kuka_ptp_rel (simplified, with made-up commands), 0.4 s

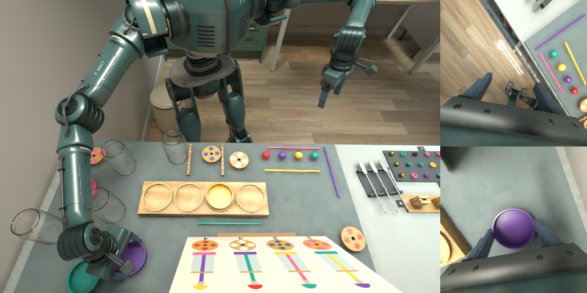R joints 65 52 -67 45 86 -76 -59, 550 -504 34, 11 13 -98, 74 -67 -1, 83. L joints 93 71 -93 126 -99 85 -110, 393 292 164, 17 5 -98, 26 -97 0, 88. Torso joints 416. Base. Camera 718 -321 726, -47 26 -84, 45 89 2

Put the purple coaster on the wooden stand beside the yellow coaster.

R: PTP_REL {A1 2.45, A2 4.73, A3 1.00, A4 11.00, A5 -0.92, A6 -4.84, A7 7.04}
R: GRIP(72.0)
